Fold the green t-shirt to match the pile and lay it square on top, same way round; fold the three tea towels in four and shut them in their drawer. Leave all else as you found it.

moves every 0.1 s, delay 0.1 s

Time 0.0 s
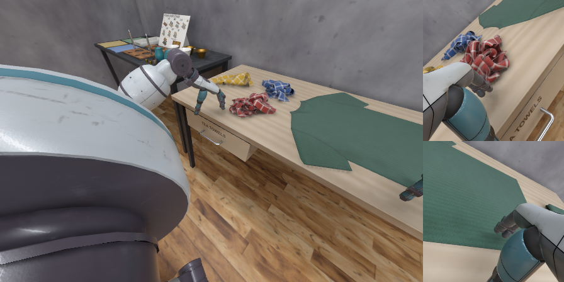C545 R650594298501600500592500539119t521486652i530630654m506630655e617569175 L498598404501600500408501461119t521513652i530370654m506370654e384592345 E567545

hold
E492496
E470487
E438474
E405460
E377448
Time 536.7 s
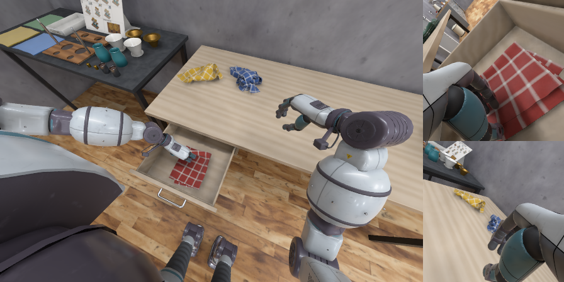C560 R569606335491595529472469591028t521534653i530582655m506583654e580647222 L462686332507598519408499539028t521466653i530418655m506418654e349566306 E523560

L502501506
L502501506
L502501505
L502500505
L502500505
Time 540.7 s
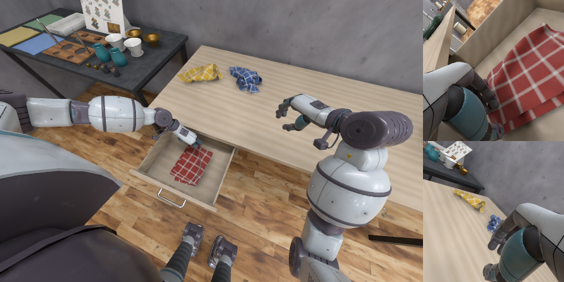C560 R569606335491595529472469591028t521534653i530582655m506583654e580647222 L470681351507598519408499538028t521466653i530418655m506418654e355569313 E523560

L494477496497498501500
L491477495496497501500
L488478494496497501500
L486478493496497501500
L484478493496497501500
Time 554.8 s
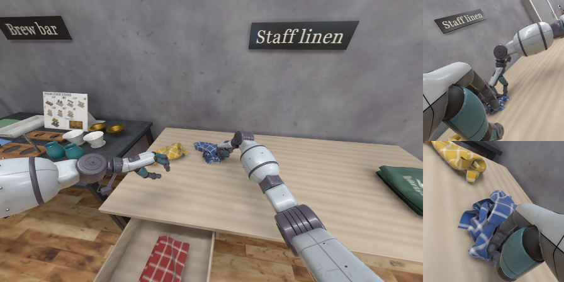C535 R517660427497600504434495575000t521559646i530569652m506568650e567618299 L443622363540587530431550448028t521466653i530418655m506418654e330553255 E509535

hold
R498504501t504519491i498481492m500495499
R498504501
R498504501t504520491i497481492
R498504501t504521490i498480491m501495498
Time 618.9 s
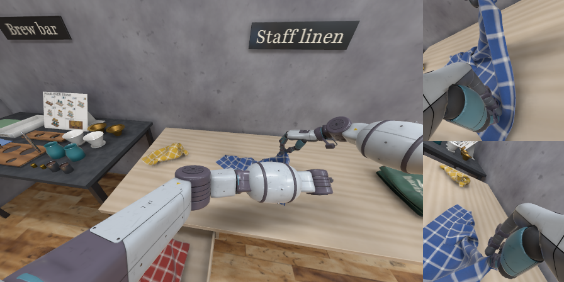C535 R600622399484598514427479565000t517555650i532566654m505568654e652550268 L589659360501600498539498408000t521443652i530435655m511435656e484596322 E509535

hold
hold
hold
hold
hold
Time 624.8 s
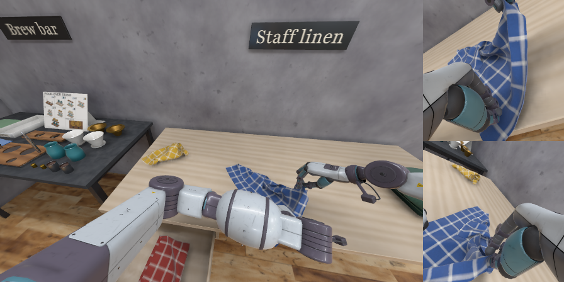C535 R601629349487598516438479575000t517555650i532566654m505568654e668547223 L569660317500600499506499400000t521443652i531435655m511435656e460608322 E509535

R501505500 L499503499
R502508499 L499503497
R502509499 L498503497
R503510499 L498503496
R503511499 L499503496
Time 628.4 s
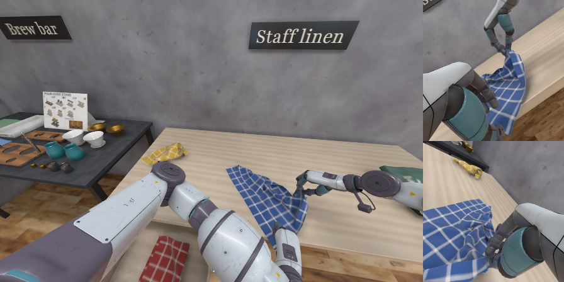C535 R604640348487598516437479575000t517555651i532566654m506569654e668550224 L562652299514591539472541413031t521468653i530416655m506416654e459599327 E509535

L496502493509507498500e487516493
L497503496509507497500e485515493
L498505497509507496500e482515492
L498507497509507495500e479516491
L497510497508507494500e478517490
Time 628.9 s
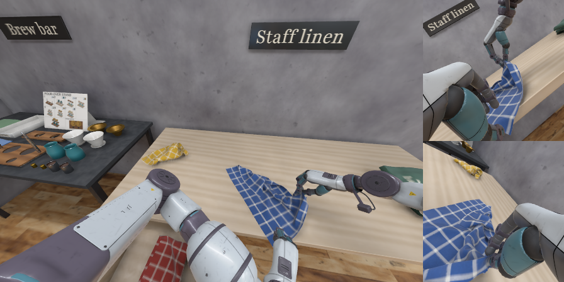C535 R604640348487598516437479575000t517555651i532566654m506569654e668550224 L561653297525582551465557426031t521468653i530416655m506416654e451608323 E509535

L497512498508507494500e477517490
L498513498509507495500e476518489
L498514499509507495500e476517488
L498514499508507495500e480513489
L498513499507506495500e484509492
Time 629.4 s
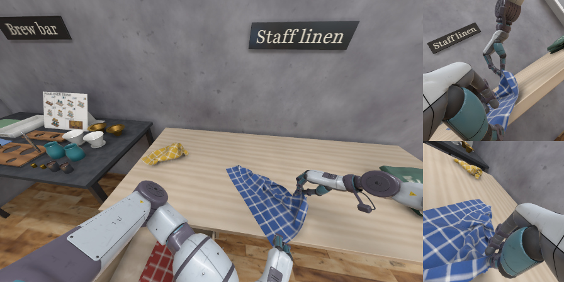C535 R604640348487598516437479575000t517555651i532566654m506569654e668550224 L560659296539571559462571441031t521468653i530416655m506416654e439616317 E509535

L499510500505504496500e487508493
L499508500503503498500e489507493
Le493504496
hold
hold
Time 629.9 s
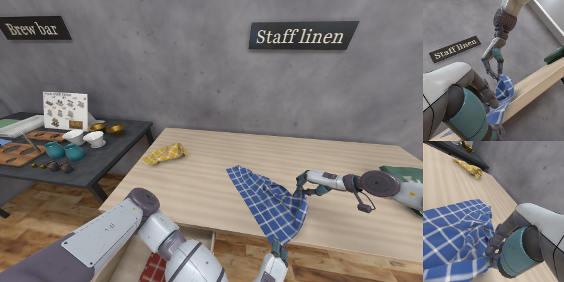C535 R604640348487598516437479575000t517555651i532566654m506569654e668550224 L560662296545565562462576448031t521468653i530416655m506416654e435619315 E509535

hold
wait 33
L500501500501500499500t500502500i500498500m500498500
L501502501503500498500t500506500i500494500m500494500
L501503501504500497500t500508500i500492500m500492500e498506495
L501503502504500497500e494509491
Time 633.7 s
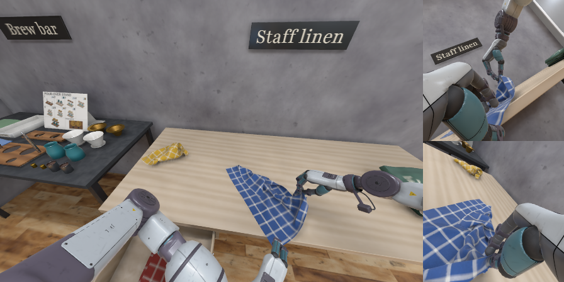C535 R604640348487598516437479575000t517555651i532566654m506569654e668550224 L561663297547561564464579451042t521473653i530411655m506410654e435620314 E509535

L501504502505500496500e493511490
L501503502506500496500e494510490
L501504501505500496500
L501503502504501496500
L501503501503501497500
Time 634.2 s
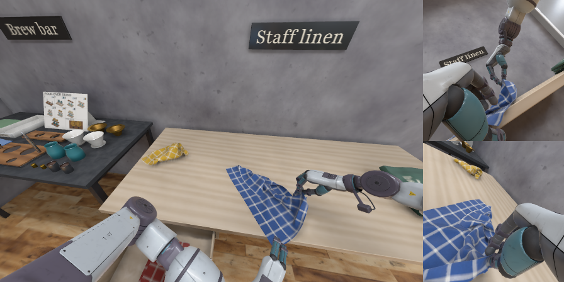C535 R604640348487598516437479575000t517555651i532566654m506569654e668550224 L561664298551552568469585458048t521476653i530408655m506408654e433625310 E509535

L500502501503500499500
hold
hold
hold
hold
L501500502
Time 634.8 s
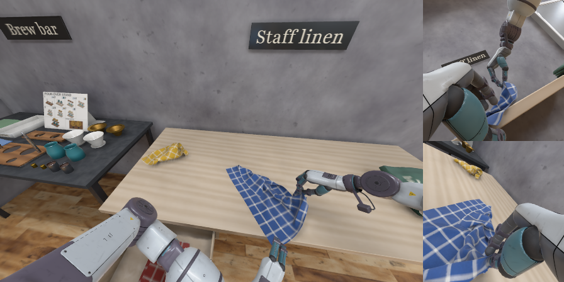C535 R604640348487598516437479575000t517555651i532566654m506569654e668550224 L561665298551550570470587460048t521476653i530408655m506408654e433625309 E509535

L502500504
L503500505
L504500504
L504500504
L503500505
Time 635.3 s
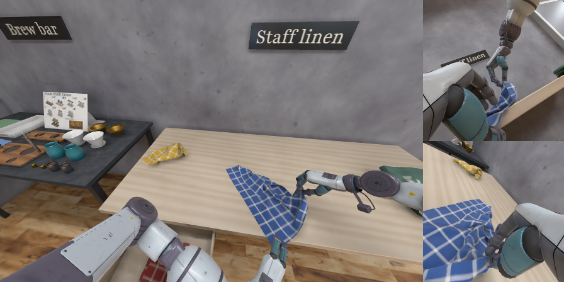C535 R604640348487598516437479575000t517555651i532566654m506569654e668550224 L563665300552550570470587460048t521476653i530408655m506408654e434625310 E509535

L503500505
L503500505
L503500505e503498503
L503500505e504498503
L503500504e503498502
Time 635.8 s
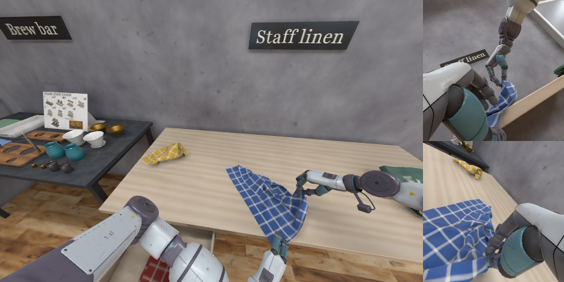C535 R604640348487598516437479575000t517555651i532566654m506569654e668550224 L565665303551550570470587460048t521476653i530408655m506408654e435624311 E509535

L504500504e502498501
L504500505e502499501
L503500505e502499502
L503500505
L503499505
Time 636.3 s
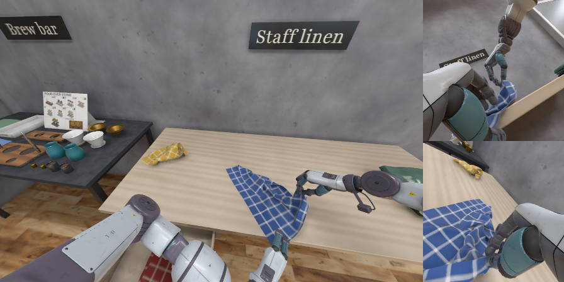C535 R604640348487598516437479575000t517555651i532566654m506569654e668550224 L567665305552550570470587460048t521476653i530408655m506408654e436623311 E509535

L503500504
L503499504
L503498504
L503496503
L502495502
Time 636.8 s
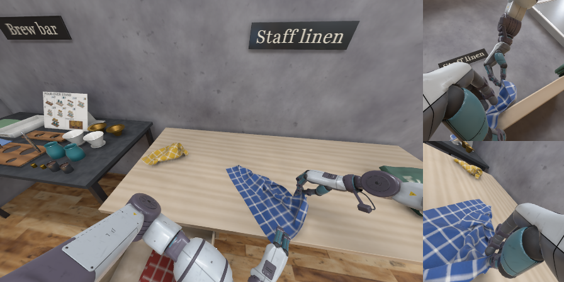C535 R604640348487598516437479575000t517555651i532566654m506569654e668550224 L568664308551550570470587460048t521476653i530408655m506408654e437623312 E509535

L501495501
L500495501
L500494500e501497503
L500494500e501496503
L500494500e501497502
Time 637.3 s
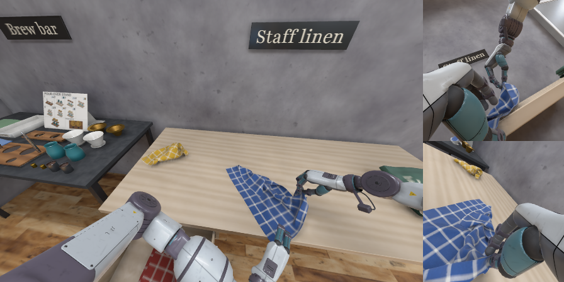C535 R604640348487598516437479575000t517555651i532566654m506569654e668550224 L568661308552550570470587460048t521476653i530408655m506408654e437621313 E509535

L500494501e500498501
L500496500e500499501
L500497500e500499501
hold
hold
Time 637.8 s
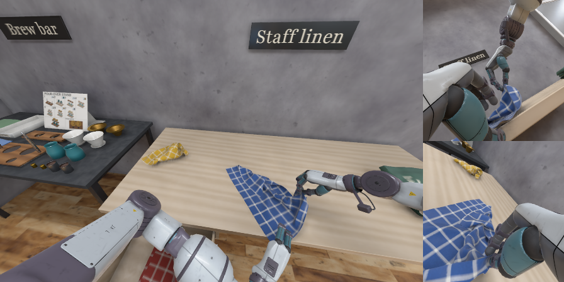C535 R604640348487598516437479575000t517555651i532566654m506569654e668550224 L568659308551550570470587460048t521476653i530408655m506408654e436621314 E509535

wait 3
Lt500498500i500502500m500501500
L499501499t500495500i500505500m500504500
L499502499i500505500m500505500
L499502499t500496500i500505500m500505500
L499501499t500497500i500504500m500505500
L499501499t500497500i500505500m500505500
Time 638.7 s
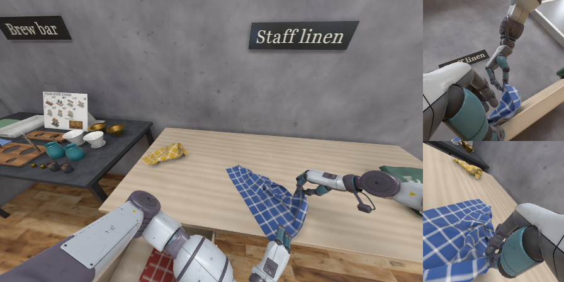C535 R604640348487598516437479575000t517555651i532566654m506569654e668550224 L568659307552550570470587460036t521471653i530415655m506414654e436621313 E509535

L499502499t500497500m500505500
L499502499t500496500i500504500m500505500
L499502498t500496500i500504500m500504500
Lt500496500i500505500m500504500
L499501499t500496500m500504500
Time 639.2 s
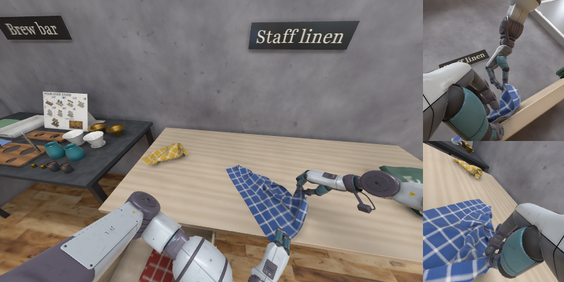C535 R604640348487598516437479575000t517555651i532566654m506569654e668550224 L568660307551550570470587460023t521465653i530422655m506421654e436622313 E509535

L499501499t500496500i500504500m500504500
L499502499t500496500i500504500m500504500
L500502499t500496500i500505500m500504500
L500502499t500496500m500504500
L499502498t500496500i500504499m500504500
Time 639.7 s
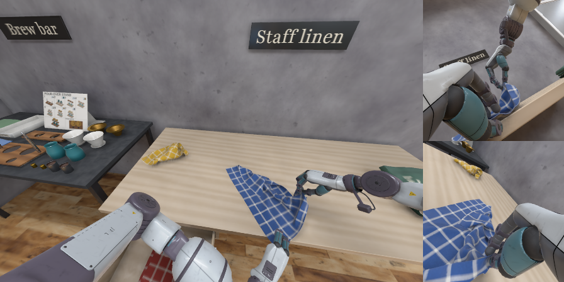C535 R604640348487598516437479575000t517555651i532566654m506569654e668550224 L567661306551550570470587460011t522459653i530428655m506428654e436622312 E509535

Lt500496500i500506499m500505500
L499501499t500496500i500506500m500505500
Lt500496500m500505500
Lt500496500i500505500m500505500
Lt500495500i500506499m500505500
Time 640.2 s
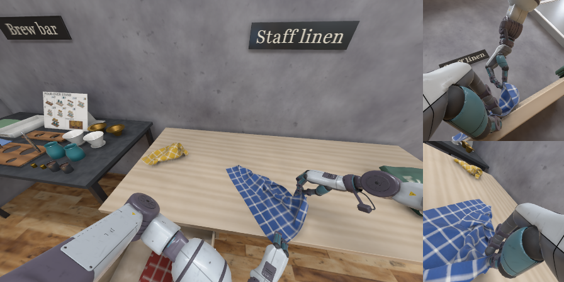C535 R604640348487598516437479575000t517555651i532566654m506569654e668550224 L567662306552550570470587460000t522454653i530435655m506435655e435623312 E509535

Lt500495500m500504500
hold
Lt501483495i499512496m501506497
Lt503468487i498522491m501512494
Lt506458479i497529485m501516491
L500501499
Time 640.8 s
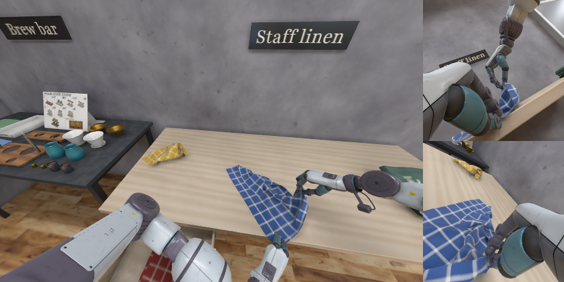C535 R604640348487598516437479575000t517555651i532566654m506569654e668550224 L567661306552550570470587460000t520452654i530438655m506438655e435622312 E509535

Lt506459480
Li497526487m497514492
hold
hold
hold
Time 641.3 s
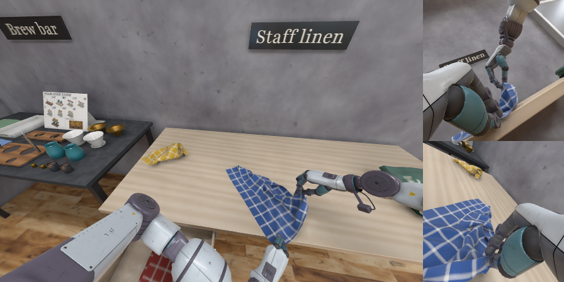C535 R604640348487598516437479575000t517555651i532566654m506569654e668550224 L567662306551550570470587460000t521451654i531439654m511438655e435623312 E509535

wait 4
R500496499500500501500 L498493500498500500500e499495504
R500491498 L496486500497500501500e496492507
R500486497 L493478500496500503500e491489508
R499483497501500501500 L491473501496500504500e488487509
R499479499 L490469504496500503500e487483511
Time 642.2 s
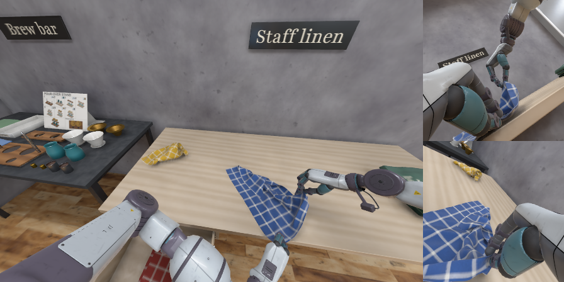C535 R604635347486598516438478575000t517555651i532566654m506569654e669548221 L564655305550555567468584456000t521451654i531439654m511438655e432618315 E509535

R500480499 L490469506496500503500e487481512
R499479501501500501500 L488469510496500502500e484479513
R498479502 L487469512497501502500e482477513
R498480502 L486470513497501502500e480476512
R498479502501500501500 L486470515497501502500e480474511
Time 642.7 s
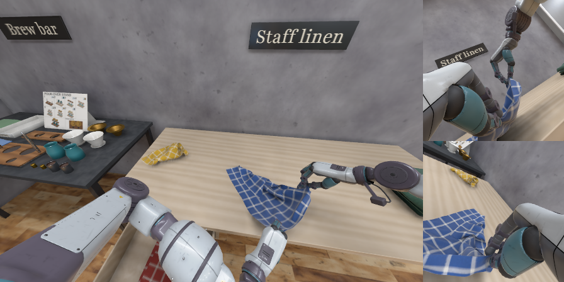C535 R603624347484597518438476575000t517555651i532566654m506569654e669546218 L558638310548561563463579451000t521451654i531439654m511438655e423606322 E509535

R497479502 L485472516497500502500e478473511
R496479502501500501500 L484472517497500502500e477472509
R496479503 L484472517497501502500e476471508
R496480503501500501500 L483472518497501503500e475470507
R495480504 L483472518497501503500e475469506
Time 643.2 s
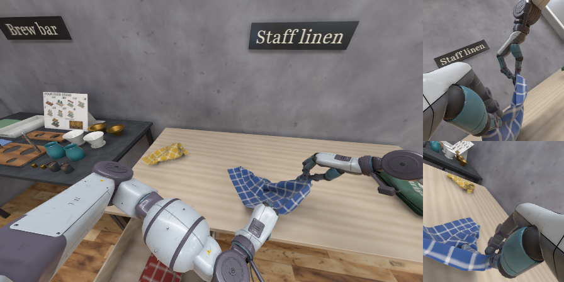C535 R602613349483597520439474575000t517555651i532566654m506569654e669545217 L550624318546567559459574447000t521451654i531439654m511438655e411591327 E509535

R495479504501500501500 L483472518497500502500e475468504
R495480504501500501500 L484473518497501502500e475468502
R494480503501500501500 L484472518498501502500e474468501
R493480503501500501500 L483473517498501501500e474468499
R492478504501500501500 L483473517498501501500e473468496
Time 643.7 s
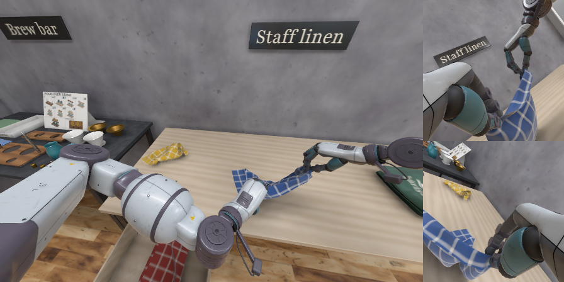C535 R599602351482596522439472574000t517554651i532566654m506569654e669543217 L541609328544571554455570444000t521451654i531439654m511438655e397574328 E509535

R491479505501500501500 L483474517498502501500e472468493
R490479505502500502500 L483474518498502501500e472469491
R489480505 L483475519498501502500e473469491
R488479505502500501500 L483475519498501502500e474469489
R487479505502500501500 L483474519498501501500e473470487
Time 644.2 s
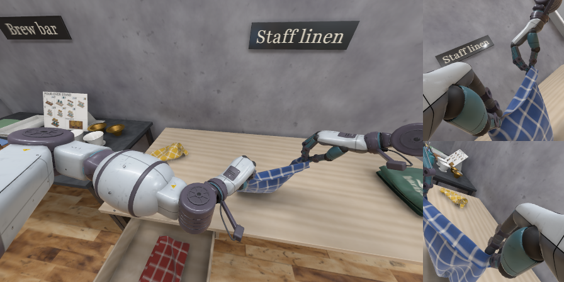C535 R593590353479595524440468573000t517554651i532566654m506569654e669541220 L532595337543574551452567443000t521451654i531439654m511438655e382557323 E509535

R487480505 L482475518498502501500e473471485
R486480505501500501500 L482475518e475473484
R486479505502500502500 L482475519498501501500
R486478505 L483474519498501501500
R486480505501500501500 L483475519498502502500
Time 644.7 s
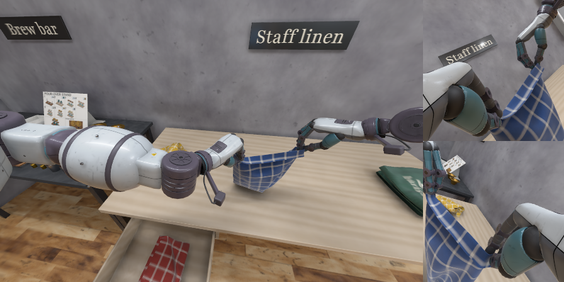C535 R586579356477594527441465572000t517554651i532566654m506569654e668538224 L522582347543577547449564443000t521451654i531439655m511438655e369543315 E509535

R486479505502500501500 L482474518
R487478505502500501500 L482474518498501501500e481476482
R487478505502500502500e497490508 L482475518499502501500e484478482
R487479504502500502500e498491508 L482474518e483480481
R488480504502500502500e498492507 L482476517499501500500
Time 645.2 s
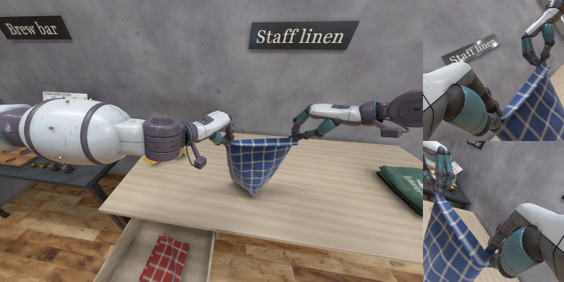C535 R578568359475592529442461572000t517555651i532566654m506569654e667534229 L513568357543579544446562443000t521451654i531439655m511438655e359531305 E509535

R489482504502500502500e498487506 L484478515499501500500
R489482504 L485480514
R490483503502500501500e496472503 L486482513e494494491
R491485503502500502500e495466501 L486482513500501500500e491491489
R490478504503500502500e493460500 L484480515e491487487
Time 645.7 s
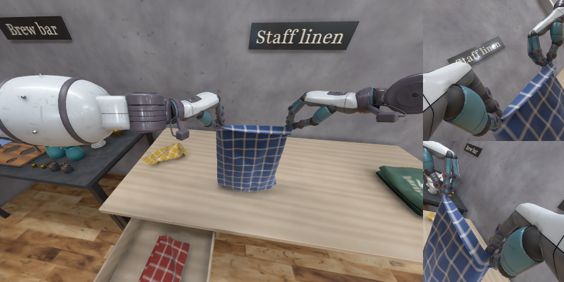C535 R572559361473591532443458571000t517555651i532567654m506569654e665524231 L505556364544579543445562444000t521451653i531439655m511438655e354525298 E509535

R487472504503500501500t509532484e492460501 L481474516501501500500
R488483502501500501500e492470503 L481480515500501501500
R490481503502500501500i497477489e492474502 L484480515
R494486503502500501500e494481501 L487485513
R496491503e496487501 L490490510
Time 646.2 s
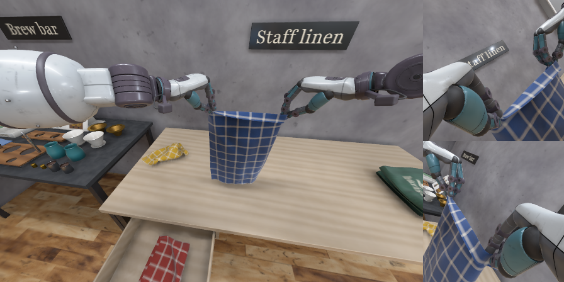C535 R565548363471589536444454569000t516555651i530568654m506569654e661508233 L498545371546578542444562446000t521451653i531439655m511437656e351519292 E509535

R499495501e498495501 L494494505500500501500
Ri499475488
hold
hold
Rt509532484
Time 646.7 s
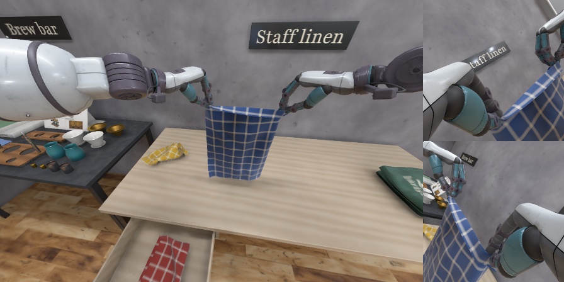C535 R564546363470588536444453569000t517555651i532568654m506569654e660506233 L496542373546578542443562446000t521451653i531439655m511437656e350518291 E509535

R502500500
hold
hold
hold
hold
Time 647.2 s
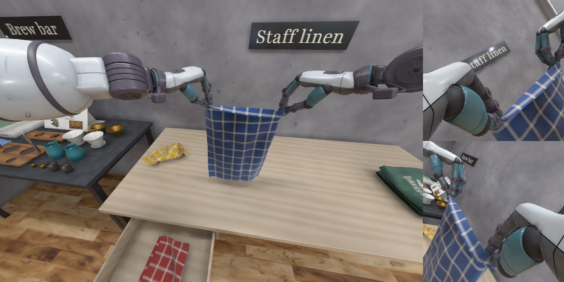C535 R564546363470588536444453569000t517555651i532568654m506569654e660506233 L496542373546578542443562446000t521451653i531439655m511437656e350518291 E509535

hold
hold
hold
hold
hold
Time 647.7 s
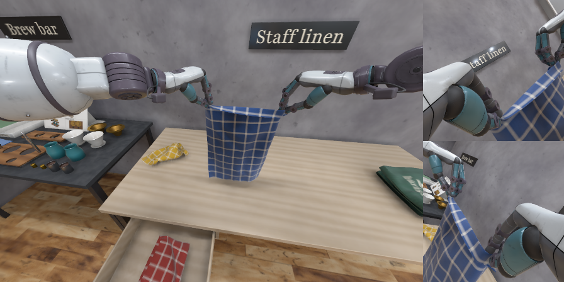C535 R564546363470588536444453569000t517555651i532568654m506569654e660506233 L496542373546578542443562446000t521451653i531439655m511437656e350518291 E509535

hold
hold
hold
hold
hold
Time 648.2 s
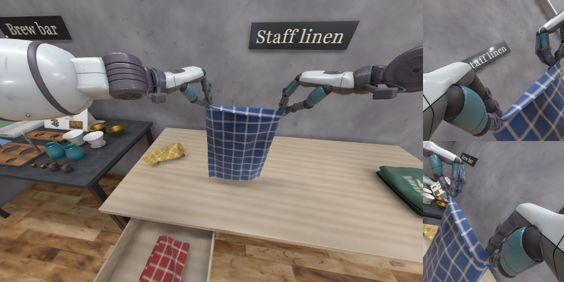C535 R564546363470588536444453569000t517555651i532568654m506569654e660506233 L496542373546578542443562446000t521451653i531439655m511437656e350518291 E509535

hold
hold
hold
hold
hold
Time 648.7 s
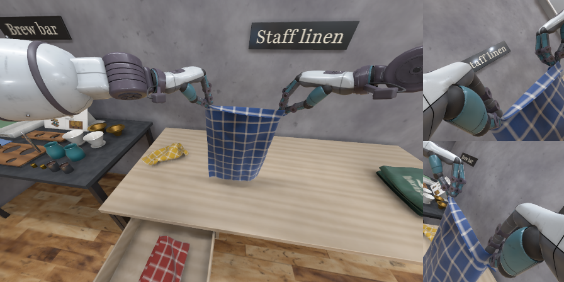C535 R564546363470588536444453569000t517555651i532568654m506569654e660506233 L496542373546578542443562446000t521451653i531439655m511437656e350518291 E509535

hold
hold
hold
hold
hold
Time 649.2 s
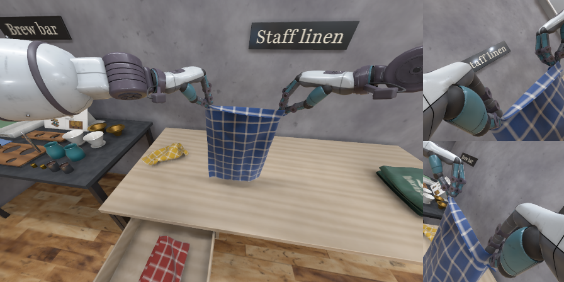C535 R564546363470588536444453569000t517555651i532568654m506569654e660506233 L496542373546578542443562446000t521451653i531439655m511437656e350518291 E509535

hold
hold
hold
hold
hold
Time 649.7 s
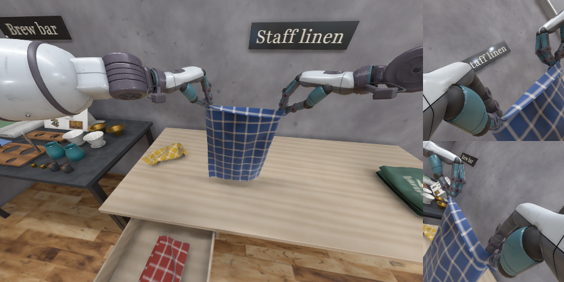C535 R564546363470588536444453569000t517555651i532568654m506569654e660506233 L496542373546578542443562446000t521451653i531439655m511437656e350518291 E509535

hold
hold
hold
hold
hold
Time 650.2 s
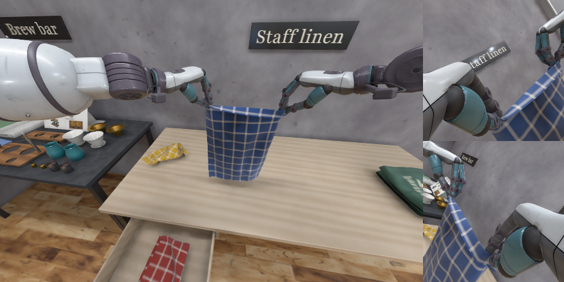C535 R564546363470588536444453569000t517555651i532568654m506569654e660506233 L496542373546578542443562446000t521451653i531439655m511437656e350518291 E509535

hold
hold
hold
hold
hold
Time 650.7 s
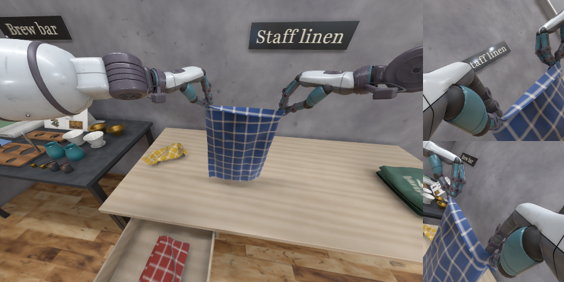C535 R564546363470588536444453569000t517555651i532568654m506569654e660506233 L496542373546578542443562446000t521451653i531439655m511437656e350518291 E509535

R501500500502500502500
R500501499505500504500
R500502498507500506500
R500503498509500508500
R499504498511501509500
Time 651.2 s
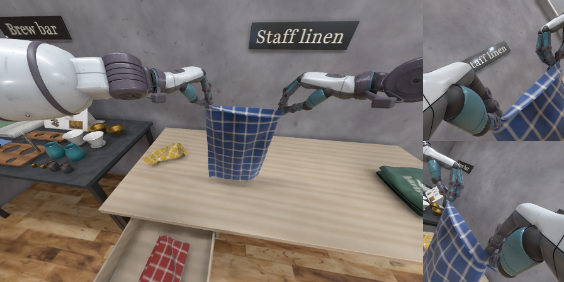C535 R563546363463582544449442564000t518555651i532568654m506569654e663511231 L496542373546578542443562446000t521451653i531439655m511437656e350518291 E509535

R499503498512501509500
R498503497512501509500
R499504498512501510500e508531495
R499503498511501509500e509542497
R501504499510502508500
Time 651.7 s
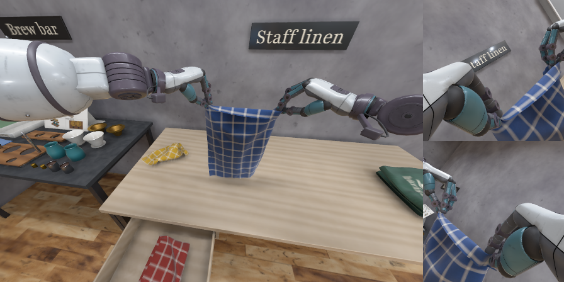C535 R561547363452564561461423550000t518555651i532567654m506569654e666522227 L495543373545579542443562446000t521451653i531439655m511437656e350518291 E509535

R499501498508503506500e503513497
R498500498503506503500e500492497
R498499499500508500500
R498499499499510499500e494472501
R499501499499512499500e493472503
